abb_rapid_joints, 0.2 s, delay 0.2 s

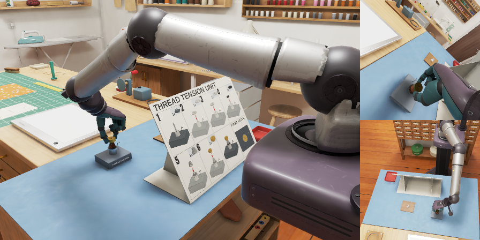R joints -18 79 -23 44 -16 62 103, 727 -1 94, 1 0 -100, 14 -99 0, 15, tips 14 25 124, 15 65 126, 6 44 74, -10 40 66, -21 39 59. Torso joints 855. Base. Camera -49 541 546, 60 -70 -39, -76 -65 -1
MoveAbsJ [-18.4,79.4,-23.4,43.8,-15.9,61.7,103.4], vmax, fine, tool0;
g_MoveTo 14.6;
Set_thumb [14.3,24.5,124.1];
Set_index [15.1,64.7,126.1];
Set_middle [6.1,43.5,74.2];
Set_ring [-10.0,40.2,65.9];
Set_little [-21.0,38.6,59.3];
Set_torso [854.6];
Set_base [0.0,0.0,0.0];

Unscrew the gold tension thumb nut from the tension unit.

MoveAbsJ [-18.2,80.1,-23.3,42.2,-15.0,64.2,104.5], vmax, fine, tool0;
g_MoveTo 0.0;
Set_thumb [15.8,40.4,120.4];
Set_index [17.7,48.0,120.5];
Set_middle [6.1,43.6,71.3];
Set_ring [-10.0,40.2,62.9];
Set_little [-21.0,38.6,56.3];
